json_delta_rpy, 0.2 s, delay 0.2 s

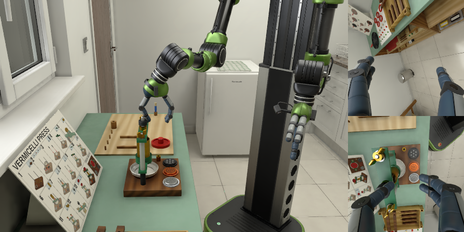R 633 -89 256, -3 1 -100, -78 62 3, 51, tips 0 -33 145, 12 35 147, -12 36 146. L 472 364 259, 67 24 -70, -66 -24 -71, 126, tips 0 75 145, 12 -74 147, -12 -74 147. Base. Camera 1292 732 683, -62 -69 -37, -74 67 1

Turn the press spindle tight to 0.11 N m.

{"right": {"position": {"x": 11.3, "y": 3.1, "z": -0.7}, "grip": 0.42, "thumb": {"thumb_x": 0.0, "thumb_y": -2.8, "thumb_z": 0.6}}, "left": {"position": {"x": 0.3, "y": 0.3, "z": -0.2}}}
